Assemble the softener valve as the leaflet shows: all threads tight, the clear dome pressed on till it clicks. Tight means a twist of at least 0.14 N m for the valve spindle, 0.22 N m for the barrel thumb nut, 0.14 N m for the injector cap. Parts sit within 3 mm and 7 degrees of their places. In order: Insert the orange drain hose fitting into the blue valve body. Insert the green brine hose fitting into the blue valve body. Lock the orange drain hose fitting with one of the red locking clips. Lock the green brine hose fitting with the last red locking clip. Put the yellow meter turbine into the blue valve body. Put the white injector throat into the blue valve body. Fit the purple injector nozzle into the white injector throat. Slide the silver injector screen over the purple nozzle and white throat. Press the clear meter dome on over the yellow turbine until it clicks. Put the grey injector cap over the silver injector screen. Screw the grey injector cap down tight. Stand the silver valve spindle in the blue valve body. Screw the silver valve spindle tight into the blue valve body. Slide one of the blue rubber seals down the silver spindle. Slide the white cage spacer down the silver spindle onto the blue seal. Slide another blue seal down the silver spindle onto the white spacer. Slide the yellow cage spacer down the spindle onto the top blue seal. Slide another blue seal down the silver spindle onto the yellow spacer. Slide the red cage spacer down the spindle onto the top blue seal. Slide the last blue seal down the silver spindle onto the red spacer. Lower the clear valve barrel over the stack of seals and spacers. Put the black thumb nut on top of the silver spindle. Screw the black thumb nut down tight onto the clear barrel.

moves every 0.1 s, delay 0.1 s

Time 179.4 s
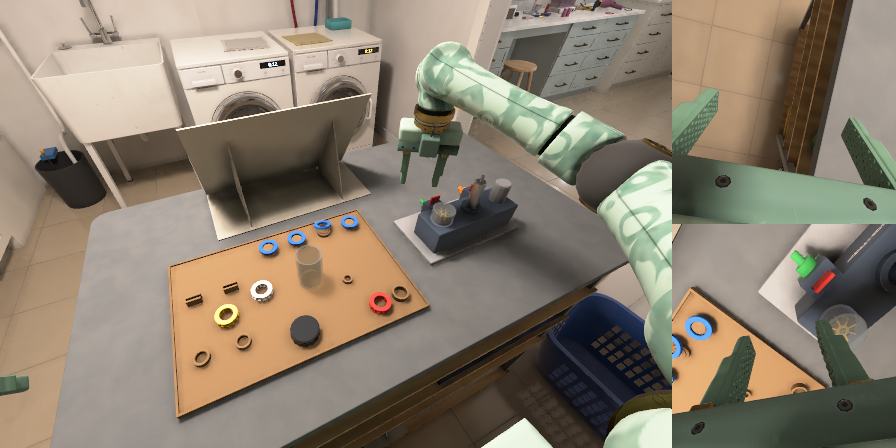C544 R541596381501600501600499491055e588553325 L377614280481591538590500543110e376570188 E475544

R453518502500458501500
R453518502500458500500
R453518501500458500500
R454519501500460500500
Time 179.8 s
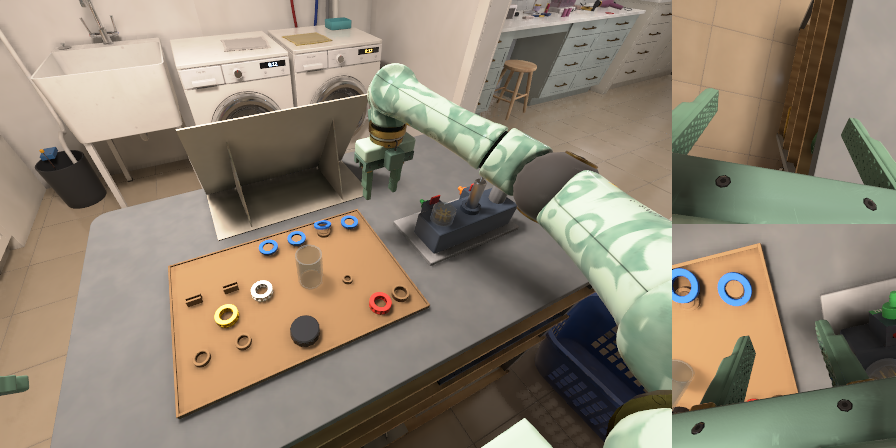C544 R521604382501600500586499551055e572559329 L376614280481591538590500543110e376570188 E475544

R464527501501468501500
R475534501501478501500
R489532501501489500500
R497523501
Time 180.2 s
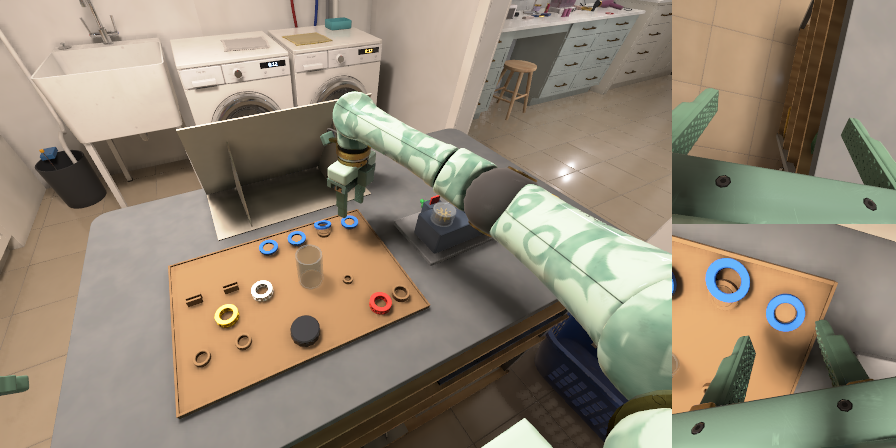C544 R508616382500600500558500581055e557565329 L377614280481591538590500543110e377570188 E475544

R501512500
R501503500
hold
hold
hold
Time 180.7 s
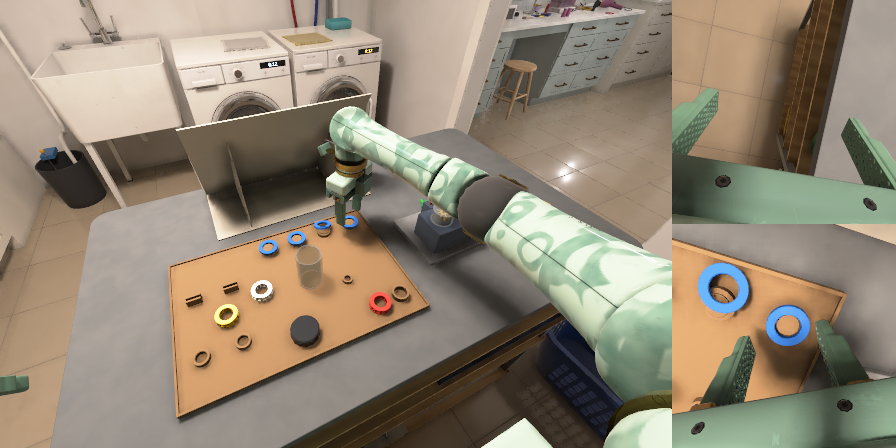C544 R507620383501600500558499582055e555567328 L377614280481591538590500543110e377570188 E475544

R501506501
R502512502500500501500
R502514502
R502512501
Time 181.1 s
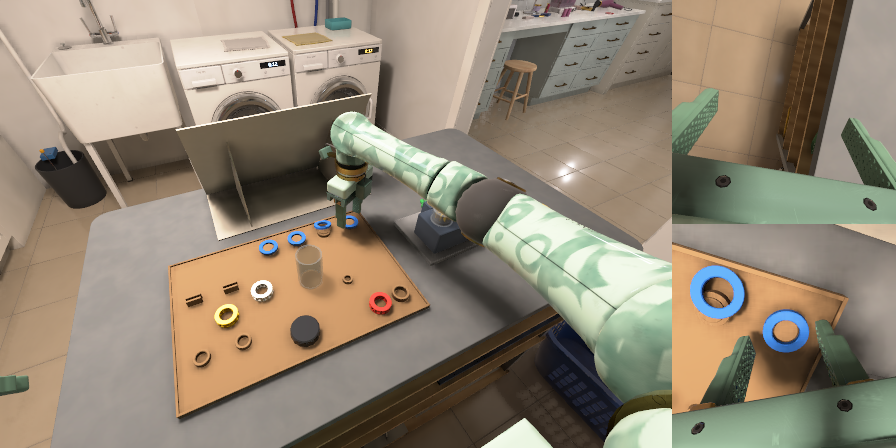C544 R508624383500600500558500582055e554568327 L377614280481591538590500543110e377570188 E475544

R501508500
R500503500500500500479
hold
hold
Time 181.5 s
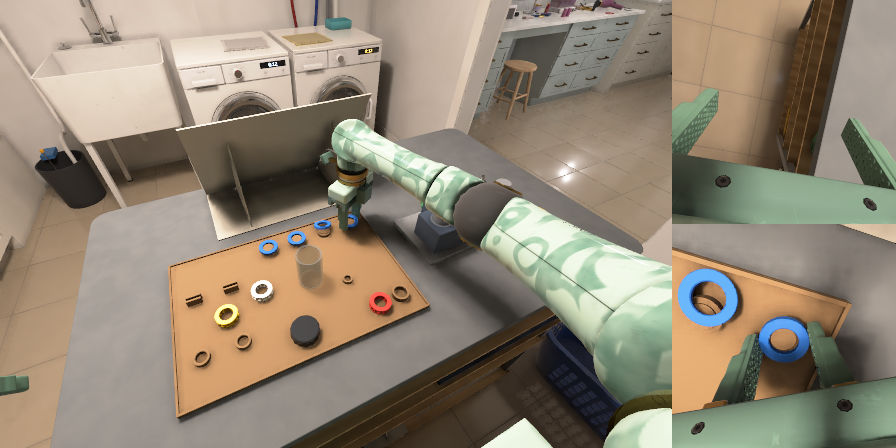C544 R508626384500600500558500582041e554570327 L377614280481591538590500543110e377570188 E475544

hold
R501498499500500500492
R500492499
R501483499
R503471500500502500500
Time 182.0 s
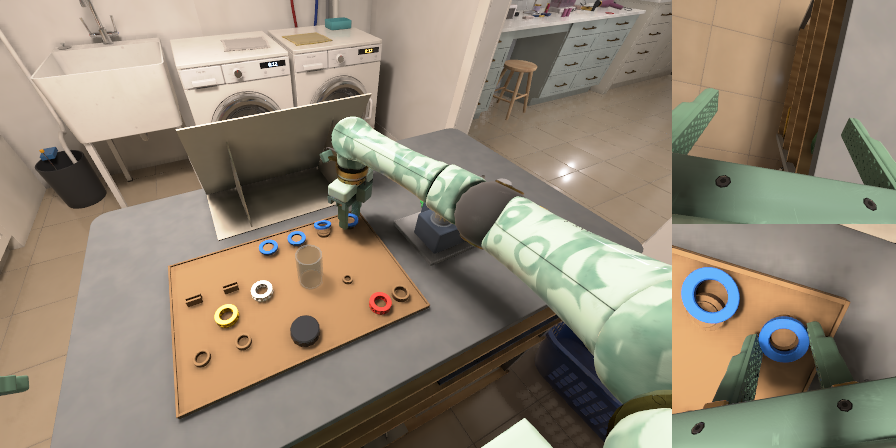C544 R508624383500600500558500582041e554569327 L377614280481591538590500543110e376570188 E475544

R509463500500504500500
R525463498499511500500
R543468497499518500500
R553472497499522500500
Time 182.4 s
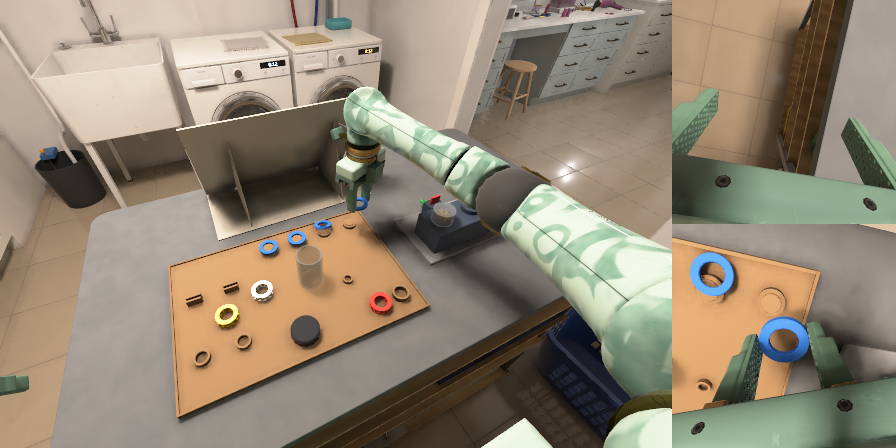C544 R515610383500600501566500575041e561565329 L377614280482591538590500543110e377570188 E475544

R556473496499524500500
R556473496499524500500
R556474496499524500500
R557474497499524500500
